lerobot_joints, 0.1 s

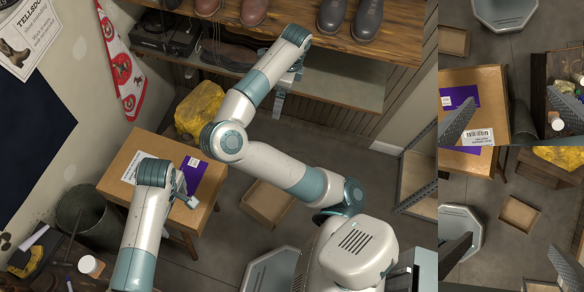R joints 122 -13 69 114 50 99 69, 335 -493 1143, 0 0 -100, 0 -100 0, 128. L joints 124 13 -91 89 -57 96 -102, 522 -18 1126, 0 0 -100, 0 100 0, 121. Torso joints 577. Camera 290 192 2000, 18 -46 -87, -94 -34 -2
{"right_j1.pos": 122.4, "right_j2.pos": -12.7, "right_j3.pos": 69.5, "right_j4.pos": 114.0, "right_j5.pos": 49.6, "right_j6.pos": 99.0, "right_j7.pos": 69.3, "right_grip.pos": 100, "left_j1.pos": 124.3, "left_j2.pos": 12.9, "left_j3.pos": -91.4, "left_j4.pos": 89.2, "left_j5.pos": -56.5, "left_j6.pos": 96.2, "left_j7.pos": -102.1, "left_grip.pos": 95, "t1.pos": 576.9}

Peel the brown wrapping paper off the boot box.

{"right_j1.pos": 122.3, "right_j2.pos": -12.7, "right_j3.pos": 69.5, "right_j4.pos": 114.0, "right_j5.pos": 49.6, "right_j6.pos": 99.0, "right_j7.pos": 69.3, "right_grip.pos": 100, "left_j1.pos": 121.9, "left_j2.pos": 14.5, "left_j3.pos": -90.0, "left_j4.pos": 90.8, "left_j5.pos": -55.9, "left_j6.pos": 92.2, "left_j7.pos": -100.9, "left_grip.pos": 69, "t1.pos": 576.8}
